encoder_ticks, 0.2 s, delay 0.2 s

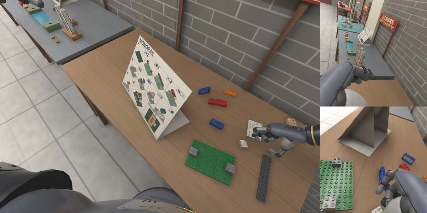R joints 2 67 -14 105 102 -64 -35, 396 -307 134, -26 23 -94, 64 77 1, 25, tips 16 20 106, 16 74 108, 6 44 75, -10 40 66, -21 39 59. L joints 13 79 40 139 67 -94 111, 420 368 560, 73 -39 -56, -52 -85 -8, 96, tips 15 12 123, 21 -106 124, 4 -106 125, -13 -107 122, -28 -104 102. Torso joints 781. Base. Head 13 55. Camera 120 16 681, 55 12 -82, 22 -98 0
2070,2806,1884,3241,3208,1325,1653,25,16,20,106,16,74,108,6,44,75,-10,40,66,-21,39,59,2197,2941,2508,3635,2807,976,3306,96,15,12,123,21,-106,124,4,-106,125,-13,-107,122,-28,-104,102,781,0,0,2048,2192,2678

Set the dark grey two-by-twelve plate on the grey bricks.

2041,2790,1877,3111,3241,1222,1329,24,16,20,107,17,75,107,6,44,75,-10,40,66,-21,39,59,2197,2942,2508,3635,2807,975,3306,96,15,12,123,21,-106,124,4,-106,125,-13,-107,122,-28,-104,102,781,0,0,2048,2192,2678
